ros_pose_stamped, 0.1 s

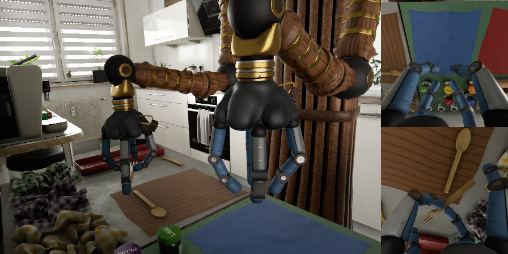R 640 -206 824, 0 0 -100, 78 -63 0, 8, tips 0 -14 162, 122 0 174, 0 13 162, -130 0 170. L 645 193 898, 0 0 -100, -57 82 0, 44, tips 0 32 179, 31 0 179, 0 -32 179, -32 0 179. Base. Camera 1019 409 1100, -70 -68 -22, -69 72 -5
right_pose: {position: {x: 0.6400, y: -0.2062, z: 0.8237}, orientation: {x: -0.903, y: -0.429, z: 0.001, w: 0.002}}
right_gripper: {position: 0.0081}
right_thumb: {thumb_x: 0.0000, thumb_y: -0.0143, thumb_z: 0.1619}
right_index: {index_x: 0.1219, index_y: -0.0001, index_z: 0.1738}
right_middle: {middle_x: 0.0000, middle_y: 0.0134, middle_z: 0.1619}
right_ring: {ring_x: -0.1302, ring_y: 0.0000, ring_z: 0.1703}
left_pose: {position: {x: 0.6449, y: 0.1930, z: 0.8983}, orientation: {x: 0.301, y: -0.954, z: 0.002, w: 0.002}}
left_gripper: {position: 0.0441}
left_thumb: {thumb_x: 0.0000, thumb_y: 0.0321, thumb_z: 0.1788}
left_index: {index_x: 0.0313, index_y: 0.0000, index_z: 0.1790}
left_middle: {middle_x: 0.0000, middle_y: -0.0317, middle_z: 0.1789}
left_ring: {ring_x: -0.0317, ring_y: 0.0000, ring_z: 0.1789}
base: {forward: 0.0000, left: 0.0000, turn_left: 0.000}

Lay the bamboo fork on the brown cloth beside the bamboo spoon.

right_pose: {position: {x: 0.6394, y: -0.1880, z: 0.8211}, orientation: {x: -0.876, y: -0.481, z: 0.000, w: 0.003}}
right_gripper: {position: 0.0000}
right_thumb: {thumb_x: 0.0000, thumb_y: -0.0119, thumb_z: 0.1603}
right_index: {index_x: 0.1218, index_y: -0.0001, index_z: 0.1739}
right_middle: {middle_x: 0.0000, middle_y: 0.0094, middle_z: 0.1590}
right_ring: {ring_x: -0.1323, ring_y: -0.0001, ring_z: 0.1680}
left_gripper: {position: 0.0439}
left_thumb: {thumb_x: 0.0000, thumb_y: 0.0322, thumb_z: 0.1792}
left_index: {index_x: 0.0317, index_y: 0.0000, index_z: 0.1792}
left_middle: {middle_x: 0.0000, middle_y: -0.0314, middle_z: 0.1792}
left_ring: {ring_x: -0.0314, ring_y: 0.0000, ring_z: 0.1792}
